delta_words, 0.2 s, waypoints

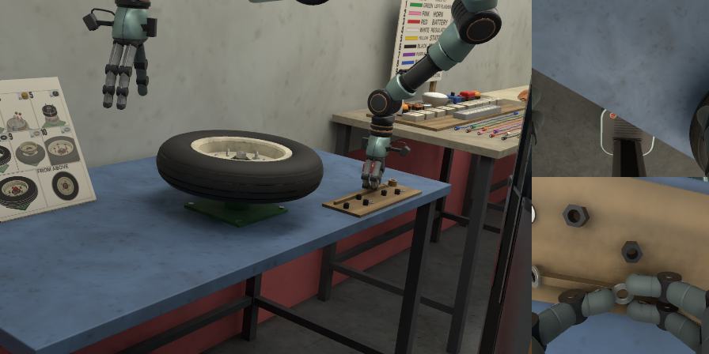R 333 511 1800, 0 100 0, -41 0 -91, 8, tips 0 -13 130, 12 12 131, -12 12 131. L -219 213 1222, 0 100 0, 15 0 99, 126, tips 0 75 145, 12 -74 147, -12 -74 147. Base. Camera 528, 2 27 96, 100 -9 0

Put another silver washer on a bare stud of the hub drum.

R down 1 close 8t500502498i500497498m500498498 L right 0 tipaway 0 B500500500
